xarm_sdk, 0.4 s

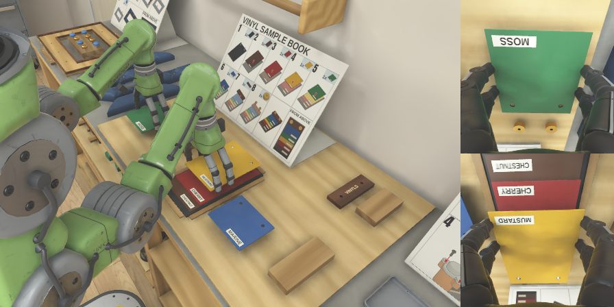R 459 25 836, 7 0 -100, -1 100 -1, 114, tips 18 -66 148, 18 64 148, -18 64 148, -18 -65 148. L 460 346 816, 1 1 -100, 0 100 1, 114, tips 18 65 148, 18 -64 148, -18 -64 148, -18 65 148. Base. Camera 120 -510 1447, 45 60 -66, 81 -59 2
right.set_servo_cartesian([458.7, 25.1, 835.5, -179.7, 3.7, -179.5])
right.set_gripper_position(767)
right.move_thumb(18.4, -65.7, 147.6)
right.move_index(18.4, 64.2, 147.5)
right.move_middle(-18.4, 64.3, 148.0)
right.move_ring(-18.4, -65.3, 147.6)
left.set_servo_cartesian([460.3, 345.8, 816.4, 179.7, 0.3, -179.7])
left.set_gripper_position(766)
left.move_thumb(18.4, 65.4, 147.8)
left.move_index(18.4, -64.4, 148.0)
left.move_middle(-18.4, -64.4, 148.0)
left.move_ring(-18.4, 65.0, 147.8)
base.move(0.0, 0.0, 0.0)

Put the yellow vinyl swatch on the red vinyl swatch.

right.set_servo_cartesian([458.3, 24.9, 816.6, -179.7, 3.7, -179.5])
right.set_gripper_position(667)
right.move_thumb(18.4, -43.5, 150.6)
right.move_index(18.4, 29.1, 149.5)
right.move_middle(-18.4, 30.3, 150.0)
right.move_ring(-18.4, -29.2, 149.6)
left.set_servo_cartesian([460.4, 345.8, 815.8, 179.8, 0.3, -179.7])
left.set_gripper_position(664)
left.move_thumb(18.4, 42.2, 150.8)
left.move_index(18.4, -27.4, 150.0)
left.move_middle(-18.4, -27.4, 150.0)
left.move_ring(-18.4, 27.0, 149.8)
